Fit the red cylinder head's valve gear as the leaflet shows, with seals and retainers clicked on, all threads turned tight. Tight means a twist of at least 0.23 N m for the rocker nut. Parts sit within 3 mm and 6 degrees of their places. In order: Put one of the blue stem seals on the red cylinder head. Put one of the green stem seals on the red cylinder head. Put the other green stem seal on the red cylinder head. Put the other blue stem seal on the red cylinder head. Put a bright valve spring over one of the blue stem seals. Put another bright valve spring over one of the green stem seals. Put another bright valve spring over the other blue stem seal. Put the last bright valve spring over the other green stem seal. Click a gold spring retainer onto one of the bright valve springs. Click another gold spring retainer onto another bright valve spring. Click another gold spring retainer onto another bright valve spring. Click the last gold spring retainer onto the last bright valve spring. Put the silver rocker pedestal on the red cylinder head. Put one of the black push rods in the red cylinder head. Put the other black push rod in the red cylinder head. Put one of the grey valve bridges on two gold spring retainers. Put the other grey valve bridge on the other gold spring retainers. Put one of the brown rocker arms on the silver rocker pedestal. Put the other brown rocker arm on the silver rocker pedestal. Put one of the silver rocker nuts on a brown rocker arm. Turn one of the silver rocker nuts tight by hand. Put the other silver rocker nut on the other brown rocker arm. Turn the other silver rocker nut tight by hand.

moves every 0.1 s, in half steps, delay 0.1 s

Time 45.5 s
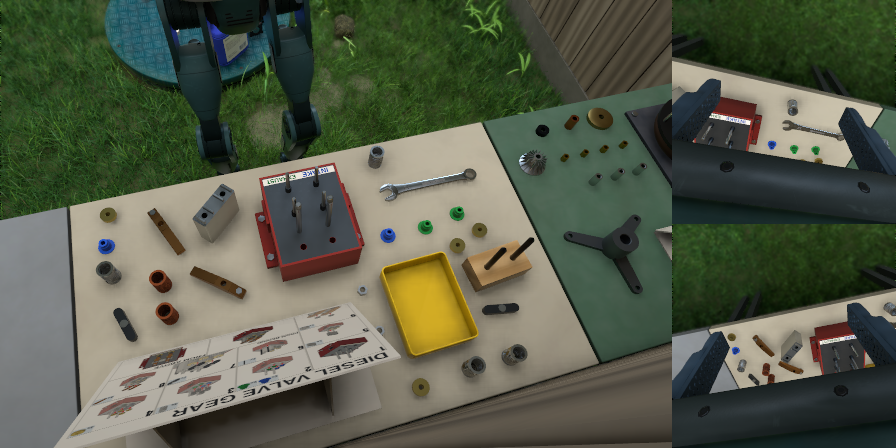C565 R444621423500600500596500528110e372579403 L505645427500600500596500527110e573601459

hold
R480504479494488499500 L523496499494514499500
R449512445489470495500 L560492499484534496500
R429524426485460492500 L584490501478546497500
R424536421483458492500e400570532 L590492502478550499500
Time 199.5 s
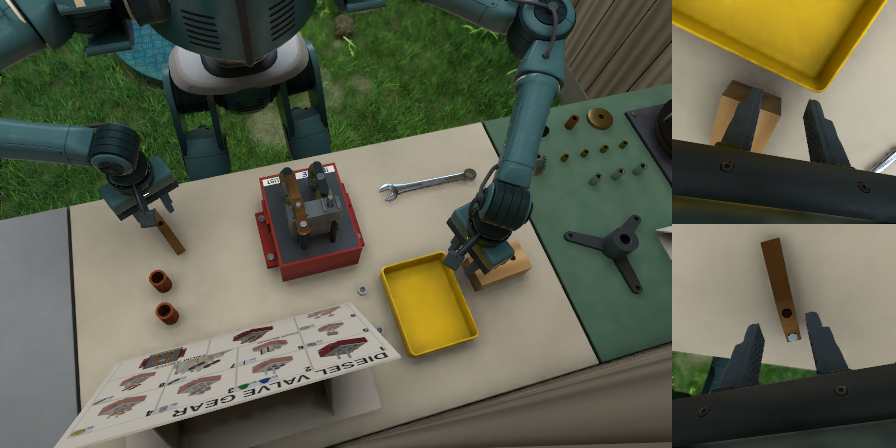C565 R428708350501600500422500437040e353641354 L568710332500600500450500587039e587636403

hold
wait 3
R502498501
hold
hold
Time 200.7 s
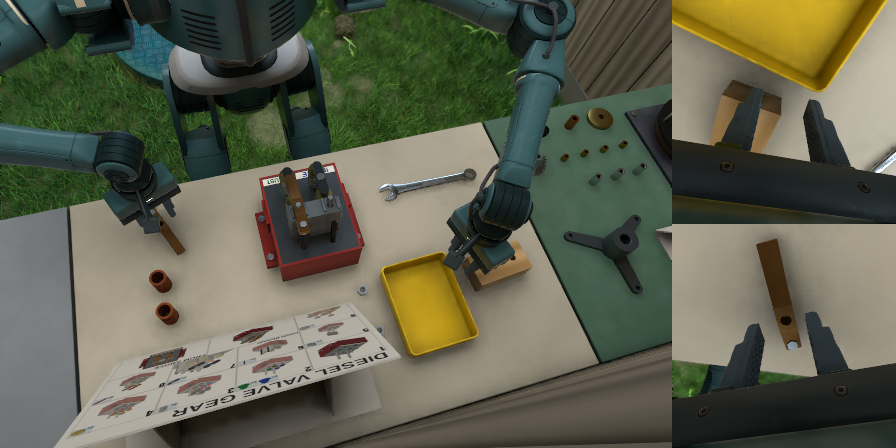C565 R428714350499600501422500437040e354642353 L568710332500600500450500587039e587636403

R500516500e502506499
R500504500
R500500500
hold
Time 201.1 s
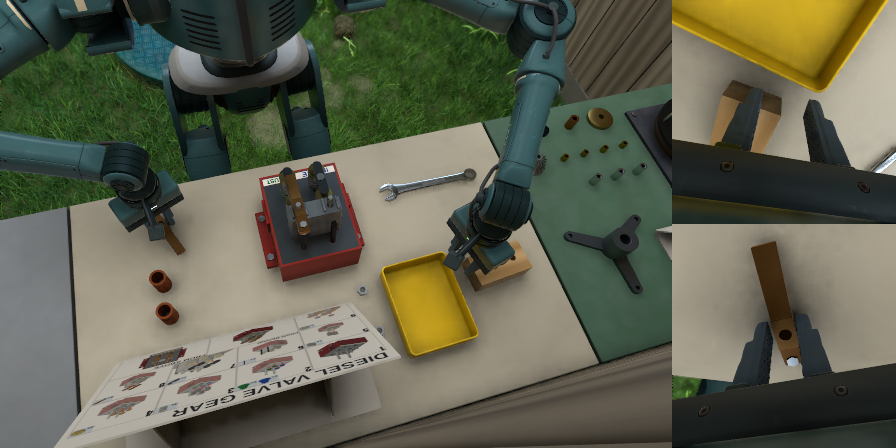C565 R428718350500600501423500436018e355644353 L568710332500600500450500587039e587636403

hold
R500492500
R500454500
R504412499498496499500
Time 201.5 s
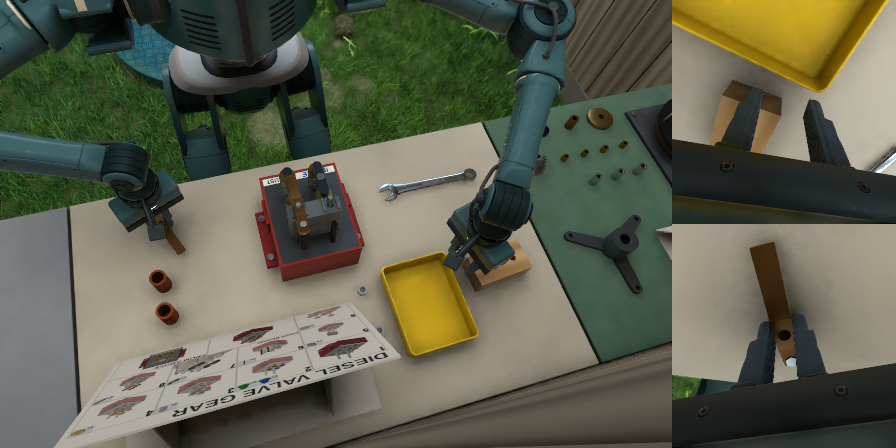C565 R428718350499600501423500436018e355644353 L568710332500600500450500587039e587636403

R517400499498472499500
R534412498500444500500
R556422496502426501500e552466451
R571424494502420501500e572464440
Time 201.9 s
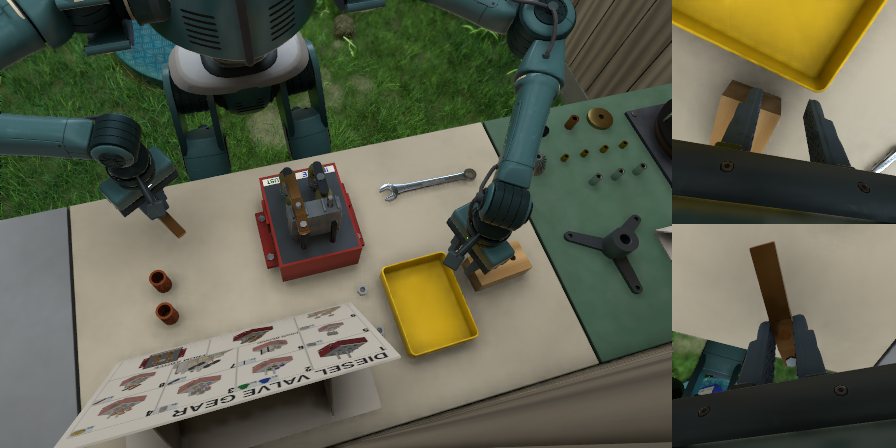C565 R431699350500600500437500422018e356638351 L568710332500600500450500587039e587636403

R583426493500418500500e585464440 Le501498498
R589428495501416498500e593464446
R592434494501416498500e597468454
R592440494500418500500e595468461
